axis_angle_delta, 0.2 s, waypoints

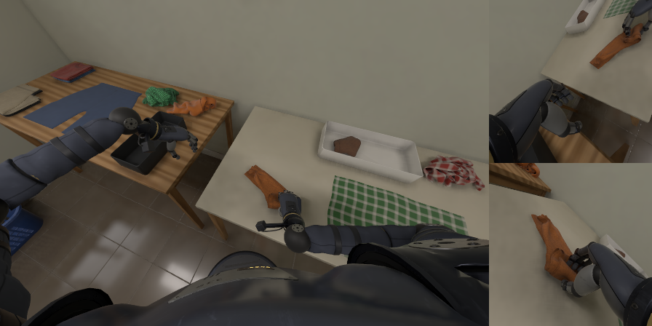R 343 -192 822, 27 -7 -96, 93 -24 28, 30, tips 15 24 125, 21 69 125, 4 69 125, -12 69 121, -28 71 110. L 543 160 976, 0 0 -100, -45 89 0, 50, tips 15 -14 125, 21 -79 125, 4 -79 125, -13 -80 122, -27 -82 109. Base. Head -8 55. Camera 121 -10 1468, 57 -8 -82, -14 -99 0

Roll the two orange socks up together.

right position: 0.2 0.0 0.0; rotation: -0.32 -0.95 0.00 2.8; gripper: 0.2; thumb: 0.3 2.7 -1.0; index: -0.1 -1.2 -0.4; middle: 0.0 -0.6 -0.3; ring: 0.0 -0.3 0.0; little: 0.0 -0.4 0.0
left position: 0.1 0.0 -0.1; gripper: 5.1; thumb: 0.0 0.0 0.0; index: 0.0 0.0 0.0; middle: 0.0 0.0 0.0; ring: 0.0 0.0 0.0; little: 0.0 0.0 0.0
base: 0.0 0.0 0.0
head: 0.7 -0.1
